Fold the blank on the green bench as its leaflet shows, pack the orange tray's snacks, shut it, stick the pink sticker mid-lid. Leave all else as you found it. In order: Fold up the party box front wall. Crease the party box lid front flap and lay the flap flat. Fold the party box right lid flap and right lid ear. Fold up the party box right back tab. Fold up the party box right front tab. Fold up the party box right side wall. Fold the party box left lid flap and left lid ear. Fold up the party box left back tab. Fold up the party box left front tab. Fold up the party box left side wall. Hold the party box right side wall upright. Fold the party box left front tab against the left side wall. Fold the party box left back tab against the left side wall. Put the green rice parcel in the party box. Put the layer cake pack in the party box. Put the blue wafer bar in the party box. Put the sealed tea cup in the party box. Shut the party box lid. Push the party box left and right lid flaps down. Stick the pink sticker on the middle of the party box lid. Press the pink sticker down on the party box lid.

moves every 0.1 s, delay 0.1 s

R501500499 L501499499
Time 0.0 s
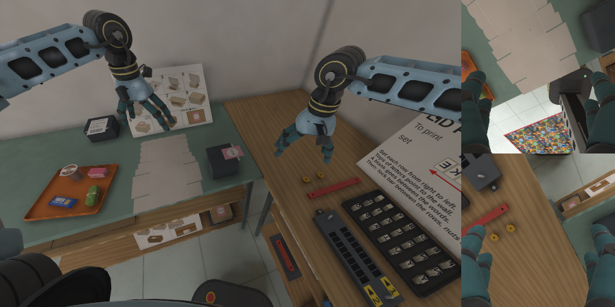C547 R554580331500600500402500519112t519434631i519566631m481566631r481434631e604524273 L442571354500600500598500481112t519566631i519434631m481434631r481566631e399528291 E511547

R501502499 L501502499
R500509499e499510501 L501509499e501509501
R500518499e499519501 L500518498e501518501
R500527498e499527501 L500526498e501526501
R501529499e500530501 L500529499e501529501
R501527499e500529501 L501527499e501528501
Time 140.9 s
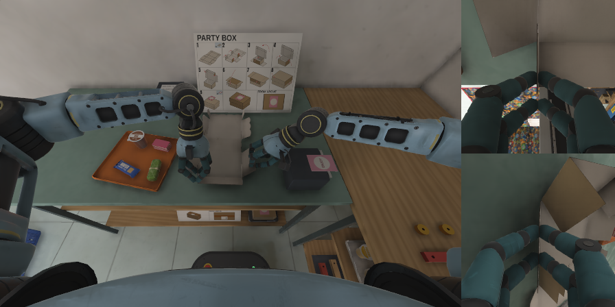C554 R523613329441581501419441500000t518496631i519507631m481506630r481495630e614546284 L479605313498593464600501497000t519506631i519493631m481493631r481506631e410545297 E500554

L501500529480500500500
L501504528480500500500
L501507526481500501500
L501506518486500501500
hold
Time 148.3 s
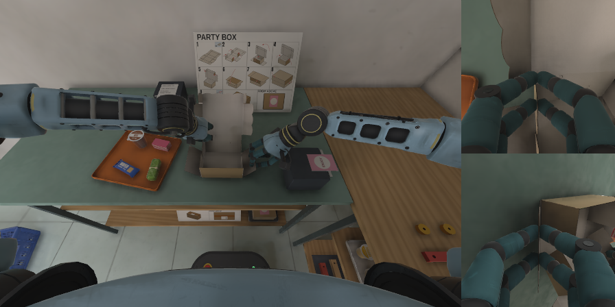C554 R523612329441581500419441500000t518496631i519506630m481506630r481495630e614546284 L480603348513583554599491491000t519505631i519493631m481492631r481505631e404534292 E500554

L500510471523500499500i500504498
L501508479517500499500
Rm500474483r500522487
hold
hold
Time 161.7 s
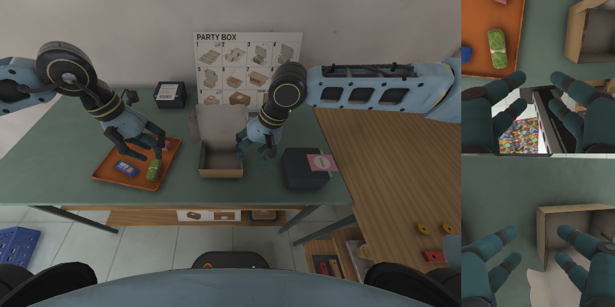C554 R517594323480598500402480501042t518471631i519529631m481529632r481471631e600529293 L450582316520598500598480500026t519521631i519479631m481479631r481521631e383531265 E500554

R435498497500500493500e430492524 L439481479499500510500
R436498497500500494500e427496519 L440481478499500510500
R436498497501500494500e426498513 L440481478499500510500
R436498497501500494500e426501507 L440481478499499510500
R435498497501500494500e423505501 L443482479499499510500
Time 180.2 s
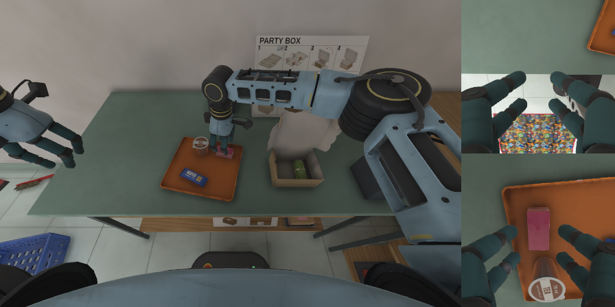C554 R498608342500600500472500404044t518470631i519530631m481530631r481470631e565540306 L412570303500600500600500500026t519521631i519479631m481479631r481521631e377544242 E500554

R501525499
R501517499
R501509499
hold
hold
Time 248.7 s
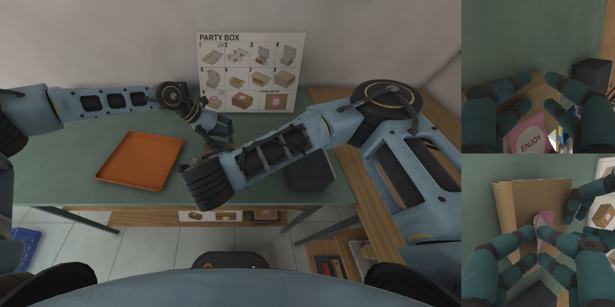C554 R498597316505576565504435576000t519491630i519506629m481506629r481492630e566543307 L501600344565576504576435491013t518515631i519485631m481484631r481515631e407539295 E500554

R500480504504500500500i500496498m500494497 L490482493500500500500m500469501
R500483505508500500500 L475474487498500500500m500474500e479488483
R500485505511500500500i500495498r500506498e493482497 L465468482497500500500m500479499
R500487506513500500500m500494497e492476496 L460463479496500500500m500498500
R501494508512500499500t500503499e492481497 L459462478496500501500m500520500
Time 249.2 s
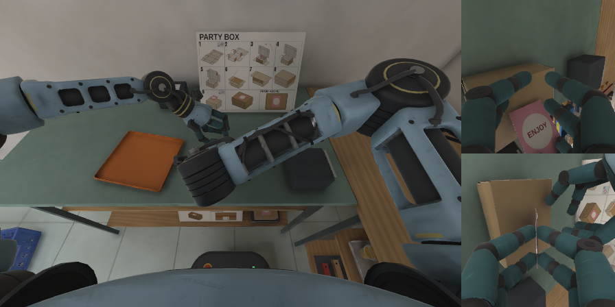C554 R498589318505572569505431572000t519491630i519505629m481506629r481492630e566535305 L496592340565576503576435492013t518515631i519485631m481453634r481515631e402535290 E500554

R503502511511500499500m500493497e493490498 L459462478495501501500m500526499
R503508514510499499500 L460462479495501500500m500523498
R503510514510499500500i500495497r500506497 L462464479495501500500m500518497
R502507510i500494497m500493496r500507497 L472473485m500512497
Rm500492496
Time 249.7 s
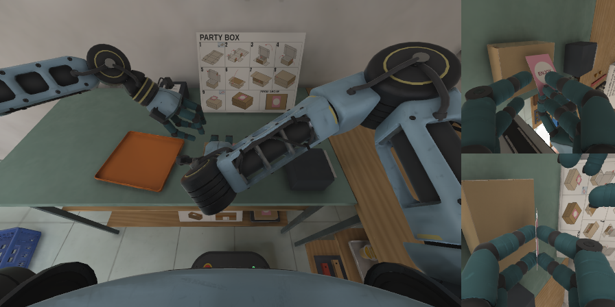C554 R499589323505560580503420560000t519492630i519505629m481505629r481492630e563531305 L479577332565576500576435496013t518515631i519485631m481477633r481515631e390533277 E500554

R502501501t500504498
Ri500494497
hold
Rt500503499
hold
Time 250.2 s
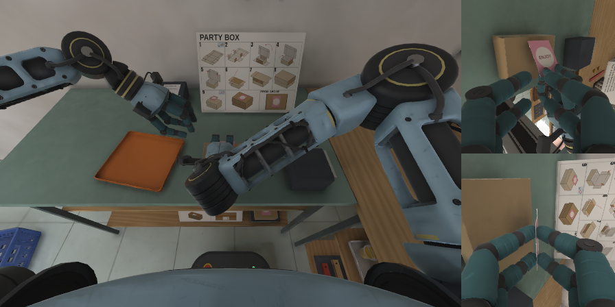C554 R499590325505558582503418558000t519492630i519505628m481505629r481493630e563531305 L475573330565576498576435497013t518515631i519485631m481484631r481515631e388533274 E500554

hold
R501499498
hold
hold
Rm500491496
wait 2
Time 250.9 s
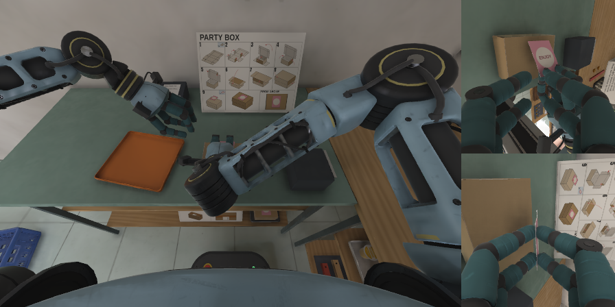C554 R499590325505558582503418558000t519492630i519505628m481505629r481492630e563531305 L475573330565576498576435497013t518515631i519485631m481484631r481515631e388533274 E500554

R501504498500499500500
R502509497500497500500
R502513497500496500500
R502514496500496500500
R501513495500497500500m500491495
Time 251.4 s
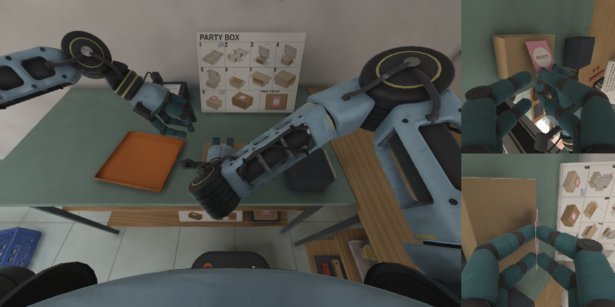C554 R499593324503558582502418558000t519492630i519505628m481505629r481492630e563532305 L475573330565576498576435497013t518515631i519485631m481484631r481515631e388533274 E500554

R501512494
R501511493
R501510493
R501511493
R501510493e493504500
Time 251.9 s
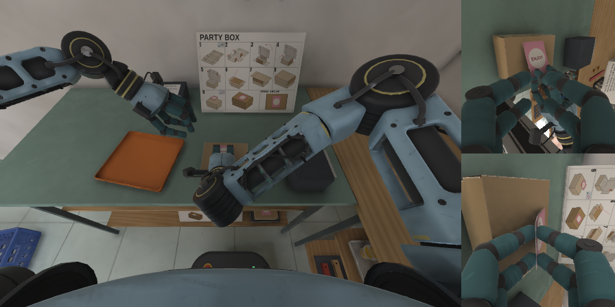C554 R499598322501558582500418558000t519492630i519505628m481505629r481492630e562535306 L475573330565576498576435497013t518515631i519485631m481484631r481515631e388533274 E500554

R501507495
Ri500493497
hold
Rt500503499
Ri500494497
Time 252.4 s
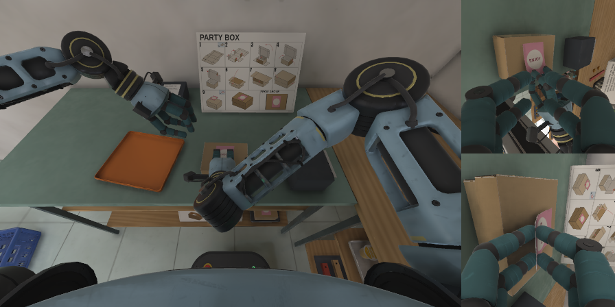C554 R499600321501558582500418558000t519491630i519504628m481505629r481492630e561536306 L475573330565576498576435497013t518515631i519485631m481484631r481515631e388533274 E500554

hold
L506503502500500504500
L514509507500500512500
R501500499 L523514513501500519500
L528517516501500523500
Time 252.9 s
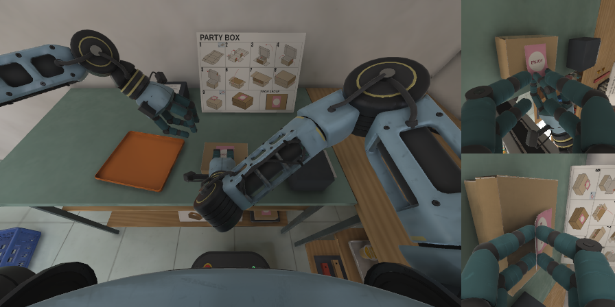C554 R499600321501558582500418558000t519491630i519504628m481505629r481492630e561536306 L478575332559580497580441497013t518515631i519485631m481484631r481515631e391531277 E500554

L530518517502500524500e549474538
L530519517502500524500
L530519517502500525500
L530520518502499525500
L529523514502499523500
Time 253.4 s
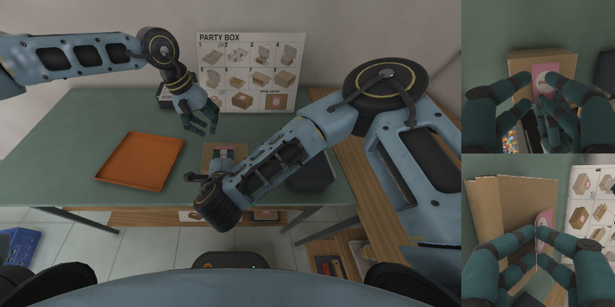C554 R499600321501558582500418558000t519491630i519504628m481505629r481492630e560536306 L488583339530595497595470496013t518515631i519485631m481484631r481515631e409522292 E500554

L526528508502500519500
L523533501502500516500
L521536497502500514500
L517532496502500512500
L511524497
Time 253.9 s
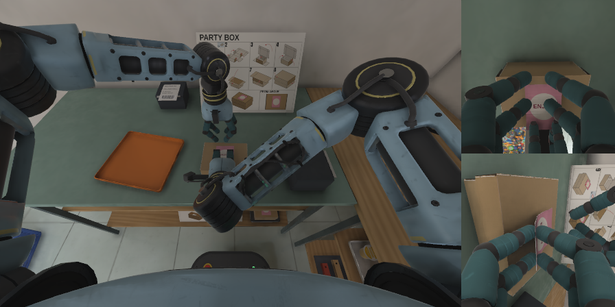C554 R499600321501558582500418558000t519491630i519504628m481505629r481492630e560536306 L497596341505600499600495496013t518515631i519485631m481484631r481515631e431521301 E500554

L506515498
L502511499
L500509499
L500508499
Ri500493496 L500506499
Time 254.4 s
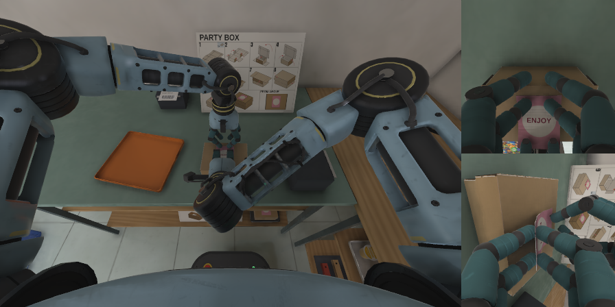C554 R499600321501558582500418558000t519491630i519504628m481505629r481492630e560536306 L499602341500600500600500496013t518515631i519485631m481484631r481515631e437524303 E500554

hold
Lr500501501
Rm500491495
L499502499
L499496499m500501501
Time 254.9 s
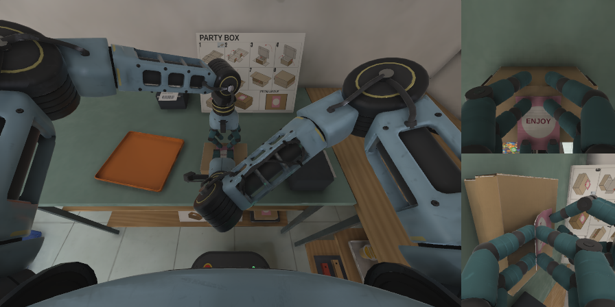C554 R499600321501558582500418558000t519491630i519504628m481505629r481492630e560536306 L499603341500600500600500496013t518515631i519485631m481484631r481514630e437524303 E500554

L499494493r500502502
L499494483e495489495
L499497479r500500501
L500503483r500499499
L500507491r500499499
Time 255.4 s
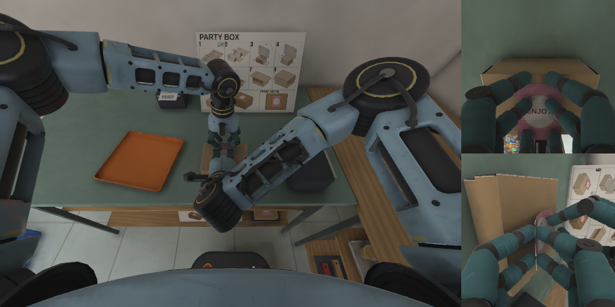C554 R499600321501558582500418558000t519491630i519504628m481504629r481492630e560536306 L499601337500600500600500496013t518515631i519485631m481485632r481516632e436521301 E500554

L500510497
Rr501507497 L500510498m500500499
Ri501494497r501507497 L500509499m500499500
Rr501507497 L500509499
Ri501494497r501508497
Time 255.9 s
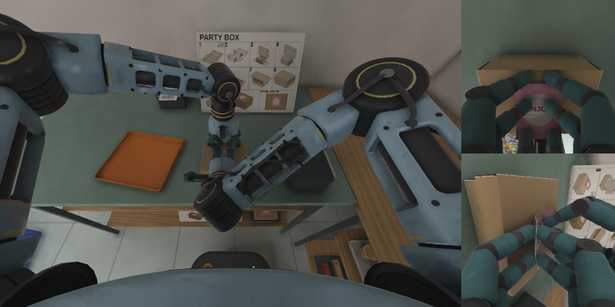C554 R499600321501558582500418558000t519491630i519504628m481504628r481492630e560536306 L499602336500600500600500496013t518515631i519485631m481485630r481515630e436522302 E500554

hold
Lt500501500r500500501
hold
Lm500499501
hold
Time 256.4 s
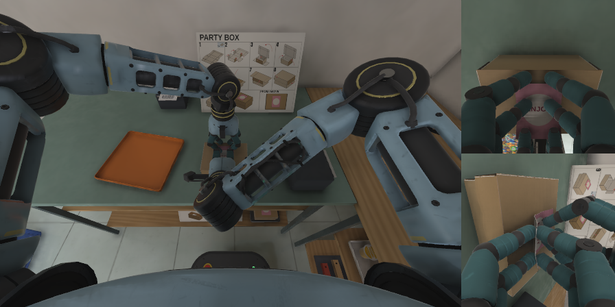C554 R499600321501558582500418558000t519491630i519504628m481504628r481491630e560536306 L499602336500600500600500496013t518515631i519485631m481485630r481515630e436522302 E500554

Lm500499502
Rt500503499i501495498m500493497r501506498 Lr500500502
R500498500t500501500i500498499m500498499r500502499 Lt501501501
R500497500t500499500i500501500m500501500r500499500 Li500499501
R500496501t500497500i500503500m500503500r500497500
Ri500503500m500504500 Lr500501501
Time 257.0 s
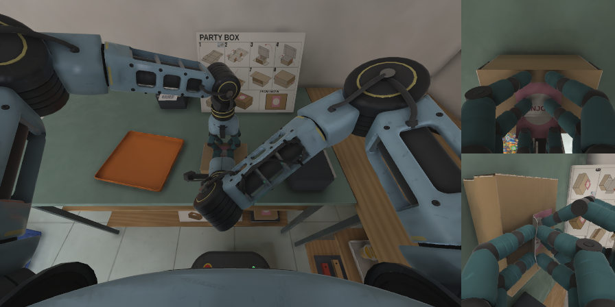C554 R499600321501558582500418558000t519490631i519505628m481505629r481490631e560536306 L499602336500600499600500496014t519515631i519485631m481485631r481514631e436522302 E500554

R500497501i500503500m500503500 Lt500501500
R500497501500499500500t500500499r500500499
R500497500497495500500
R500498499494491500500
R500498498491488500500 Lt499501500
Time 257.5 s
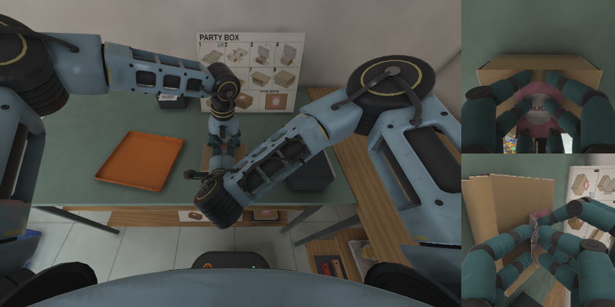C554 R499599322500558581499419558006t519486631i519508628m481508629r481486631e562535306 L499602336500600499600500496014t519515631i519485631m481485631r481515631e436522302 E500554

R500498497490487500500
R500498496490490500500t500503499r500501499 Lr500502501
R500498495491494500500r500501499
R500499495492498499500t500504498
R499498494492499499500t500505498 Lt500500501
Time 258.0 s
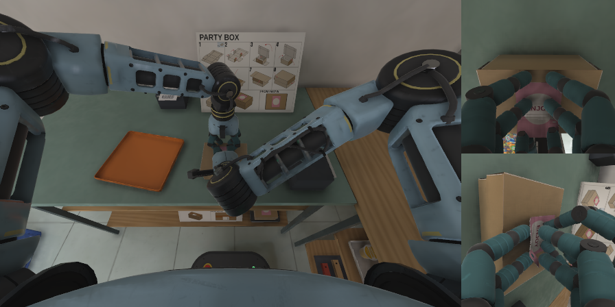C554 R499599321489568573490426567007t519485631i519508628m481508629r481487630e571533305 L499602336500600499600500496014t518516631i519485631m481485631r481515631e435522302 E500554

R499498494492500499500r500502499e504496499 Lm500498501
R499498493493500500500t500504498
R499498493493500500500
R499498493493500500500t501503498r500503499 Lt500499500
hold
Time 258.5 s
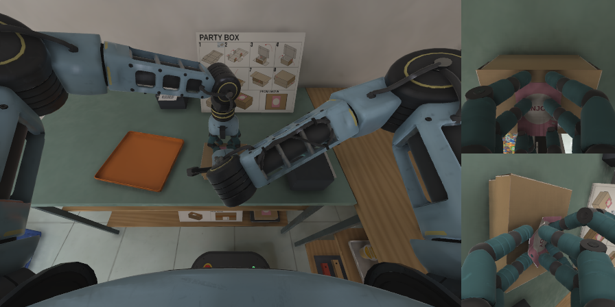C554 R499600320490575566489433574005t518487630i519508628m481508629r481487630e572532305 L499602336500600500600500496014t518515631i519485631m481485631r481514631e435522302 E500554

R499497494 Lr500503501
R500497495498500500500t500501499
R500498496t500499501 Lm500499501
Lt501500500
Rt500498501
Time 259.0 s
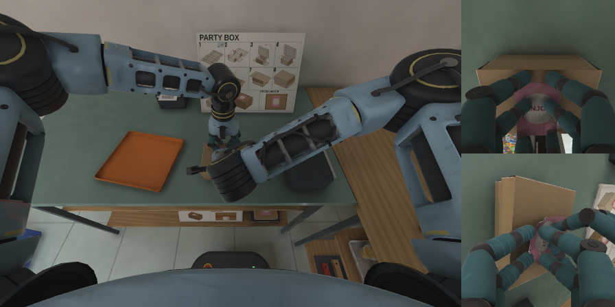C554 R499599319489577562489437577002t519490629i519508628m481508629r481487631e574532305 L499602336500600500600500496014t518515631i519485631m481485631r481514631e435522302 E500554

R500498498499501499500t499493501i500508501m500509501r500494498 Lr500504501
R500498499498504499500t499492501i500510502m500512502r500492499
R500497499497507499500i500510502r500491499 Li500499500
R500497499496509499500r500493499
R500497498496508500500i500504501m500502501r500497500
